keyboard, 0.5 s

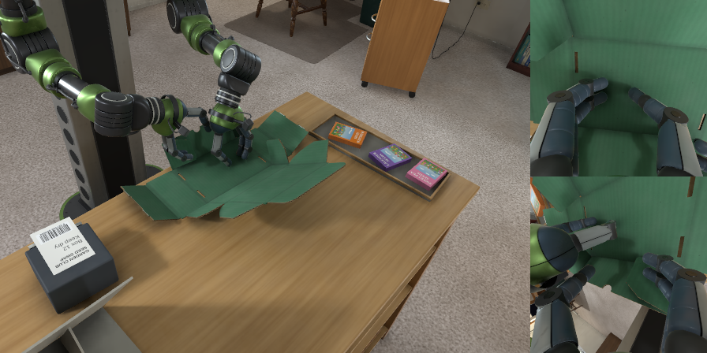R -111 673 830, 50 81 30, -57 57 -59, 67, tips 0 -42 145, 12 41 146, -12 42 146. L -14 724 838, 22 97 -13, -72 7 -69, 28, tips 0 22 145, 12 -23 146, -12 -23 146. Base. Camera 746, 6 68 73, 100 -9 0

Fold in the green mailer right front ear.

R> a3 r7 s17 x2 middle 0 -1 0 L> z5 thumb 0 1 1
